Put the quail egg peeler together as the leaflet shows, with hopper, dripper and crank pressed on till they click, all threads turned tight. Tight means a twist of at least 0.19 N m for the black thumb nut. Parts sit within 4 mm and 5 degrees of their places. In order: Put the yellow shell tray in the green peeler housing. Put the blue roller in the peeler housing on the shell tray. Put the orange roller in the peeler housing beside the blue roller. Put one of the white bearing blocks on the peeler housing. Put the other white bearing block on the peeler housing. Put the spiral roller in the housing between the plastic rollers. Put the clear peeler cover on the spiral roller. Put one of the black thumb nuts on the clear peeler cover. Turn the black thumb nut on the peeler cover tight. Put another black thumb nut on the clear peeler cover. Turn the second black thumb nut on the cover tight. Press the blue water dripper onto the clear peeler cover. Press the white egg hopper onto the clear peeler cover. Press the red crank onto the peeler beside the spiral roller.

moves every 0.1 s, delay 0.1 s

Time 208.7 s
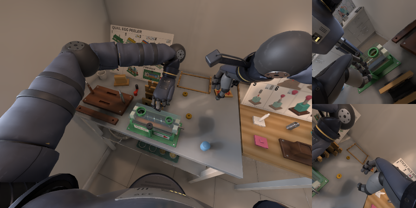C552 R555575323501600499519501598036t515521624i524573625m507572625r490540566l479539559e626531270 L504606332500600500543501590018t526469623i527434626m503437624r491459558l479459552e447546326 E506552

Lt492507501i498496500m503492501l500502505
Lt492504501i498498500m503495501r499501506l500501505
Rt500498500i500502500m500502500 Lt494502501i498499500
R500505495500492500500t500494500i500506500m500506500 L499491500i499500500r500500504
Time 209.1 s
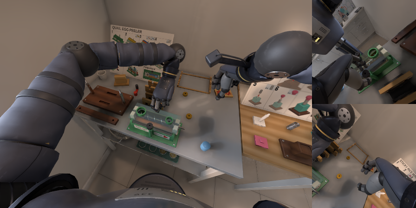C552 R555575323501600499519501598036t515521624i524573625m507572625r490540566l479539559e626531270 L504606332500600499544501590033t519477624i525429626m505429625r491459561l478461556e447546326 E506552

R500512489500482500500 L498477500i499500500r500500502l501500502
R500516484500475500500 L496471499500492500500r500500502e491484499
R500518483500472500500 L493474499500481500500e480485498
R500519483500471500500 L488478499500472500500l500500501e469489497
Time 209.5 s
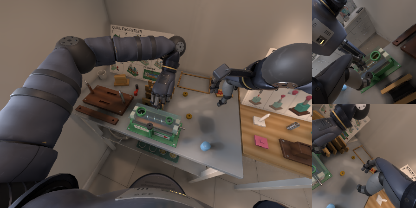C552 R555579319502600499496501600047t515516624i524578625m507578626r490540566l479539559e631536263 L503598332500600499539501592033t516478625i524429626m506429625r490460565l479461559e445541325 E506552

R499519483500471500500 L485479500500469500500e463490495
R499519483500471500500 L485479501500468500500e462490493
R500520482500471500500 L485479500500468499500t499500500e461490491
R501520482500471501500 L486479499500468499500e460488488
